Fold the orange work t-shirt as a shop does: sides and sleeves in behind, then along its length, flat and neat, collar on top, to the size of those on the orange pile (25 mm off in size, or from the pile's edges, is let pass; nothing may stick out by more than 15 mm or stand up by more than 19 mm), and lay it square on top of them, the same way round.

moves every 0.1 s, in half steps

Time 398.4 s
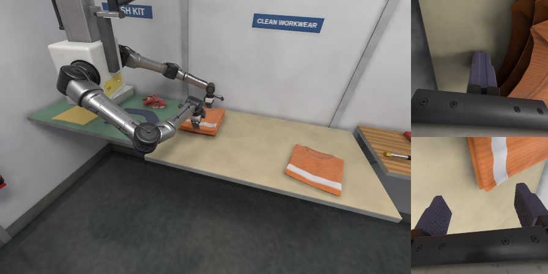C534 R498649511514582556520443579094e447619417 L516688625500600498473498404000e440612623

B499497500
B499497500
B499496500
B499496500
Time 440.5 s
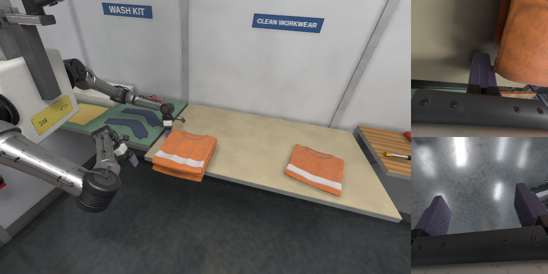C534 R417668426542590492591458497094e427622353 L449688520504594466512466407000e368634554

R500482520509518485500
R500486513507512490500
R499492507504508494500
hold
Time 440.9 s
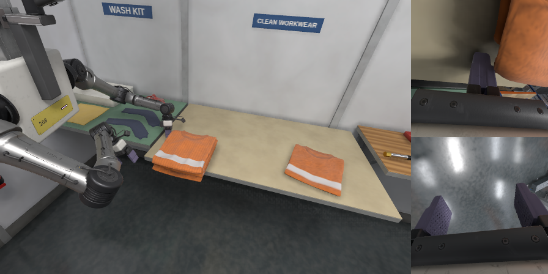C534 R417665429549587492586450486094e427624358 L449688520504594466512466407000e368634554

hold
R501500502500500500460 L499500503
R502504510500500500460e505494511 L501498513500502500500
R502510519500500500460e507490521 L505494526502504499500
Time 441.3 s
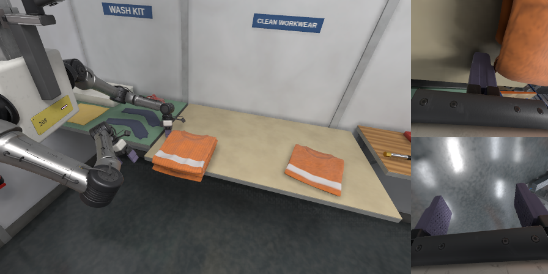C534 R417665430549587492585450485094e427623359 L449688521504594466512466407000e368633554

R505514524500502500500e512482530 L510490537503504501500
R505514524500504500460e513476534 L510490542503506501500
R506516528500504500460e513478538 L512490545504508500500
R505518531500504500460e505490535 L513490547504508500500
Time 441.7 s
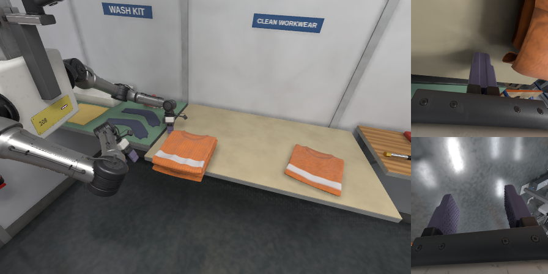C534 R418668435549587490585450483063e430619366 L452686529502595468507468406000e370630556

R507520534500504500460 L529492539504510500500
R506520537500504500460 L548494528504512500500
R508520536500504500460 L558498522504514500500
R509522538500504500464 L561498523504514500500
